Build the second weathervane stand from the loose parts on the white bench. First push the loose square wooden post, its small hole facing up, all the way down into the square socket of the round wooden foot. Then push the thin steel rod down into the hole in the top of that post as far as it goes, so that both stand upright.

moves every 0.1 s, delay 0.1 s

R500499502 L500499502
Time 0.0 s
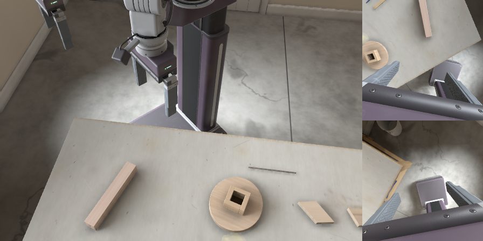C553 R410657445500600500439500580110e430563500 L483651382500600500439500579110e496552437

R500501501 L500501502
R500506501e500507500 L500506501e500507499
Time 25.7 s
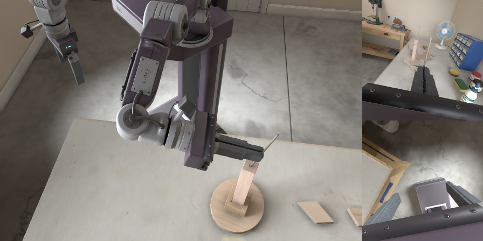C553 R410692445500600500439500580110e430598500 L540650342597520487487500401003e489618411

L492498503498500483500
L495499502499500489500
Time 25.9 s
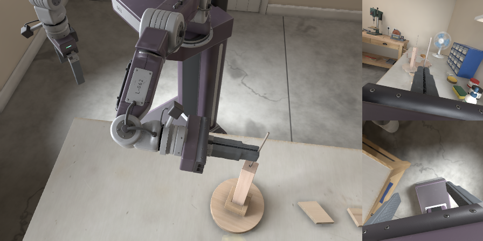C553 R410692445500600500439500580110e430598500 L538649342599507487487500401003e487623409

hold
hold
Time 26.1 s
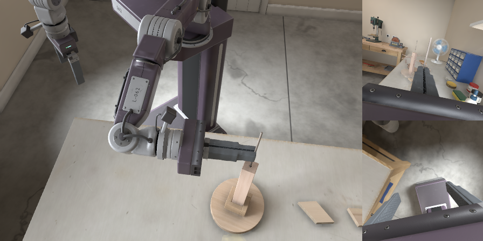C553 R410692445500600500439500580110e430598500 L537650342599501487487500401003e486626408

hold
hold
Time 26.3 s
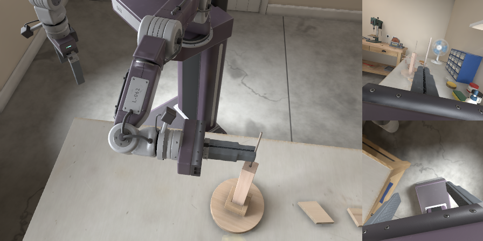C553 R410692445500600500439500580110e430598500 L537650342599501487487500401003e486627408

L500498502
L500497502
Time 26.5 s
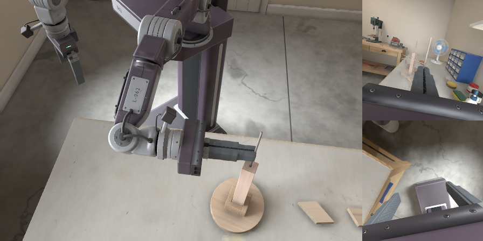C553 R410692445500600500439500580110e430598500 L537649342599501487487500401003e486626408

hold
hold
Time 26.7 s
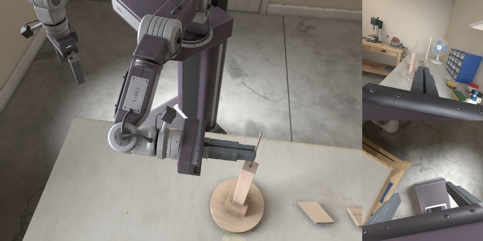C553 R410692445500600500439500580110e430598500 L537649342599501487487500401003e486626408

hold
L501505502
L501510502
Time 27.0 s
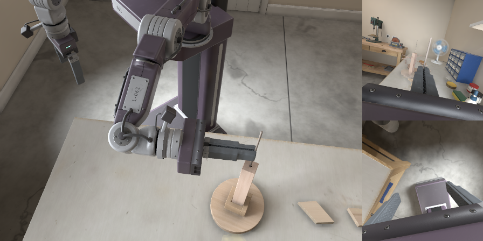C553 R410692445500600500439500580110e430598500 L537649342599501487487500401003e486626408

L500512502
L500512502
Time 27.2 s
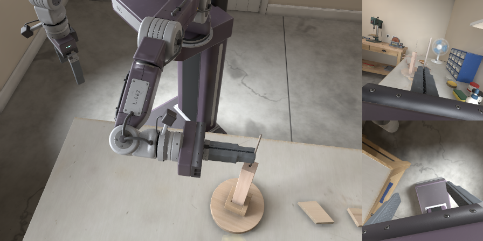C553 R410692445500600500439500580110e430598500 L537652342599501487487500401003e486627408

L500509502
L500505502
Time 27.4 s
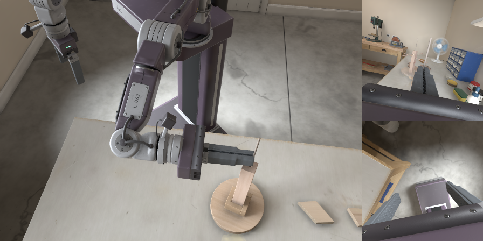C553 R410692445500600500439500580110e430598500 L537655342599501487487500401003e486629408

L500502502
hold
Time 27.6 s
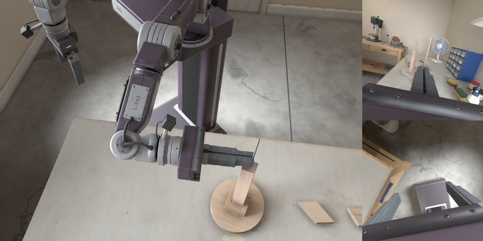C553 R410692445500600500439500580110e430598500 L537655342599500487487500401003e485630407

hold
hold
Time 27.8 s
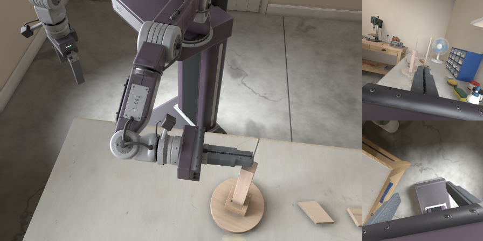C553 R410692445500600500439500580110e430598500 L537655342599500487487500401003e485630407

L501501501500500500540
L501501502500500500540
L501500502500500500533
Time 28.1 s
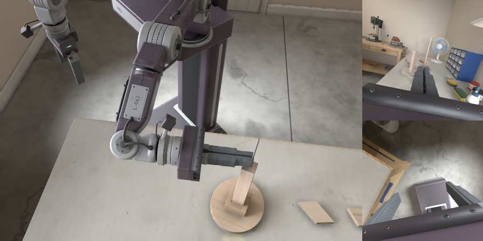C553 R410692445500600500439500580110e430598500 L537656342599500487487500401011e485630407

hold
L494497503
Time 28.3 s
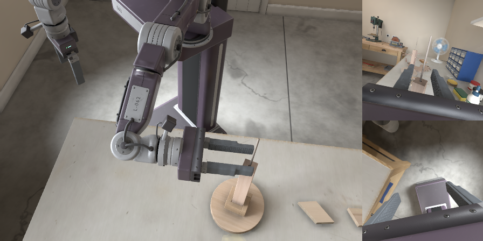C553 R410692445500600500439500580110e430598500 L537656342599500487487500401043e485630407

L484494504
L470491506
